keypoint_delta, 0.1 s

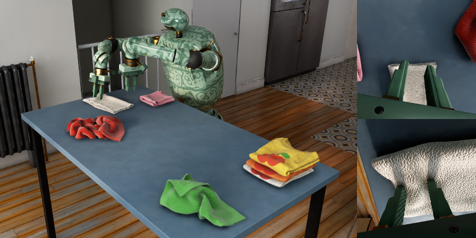R -434 733 1998, -15 97 -19, 82 1 -57, 32. L -227 613 1790, -9 99 6, -83 -4 -56, 25. Base. Camera 1553, 0 40 92, 100 0 0

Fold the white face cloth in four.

R502505497511500496494499507 L500500499 B500500500
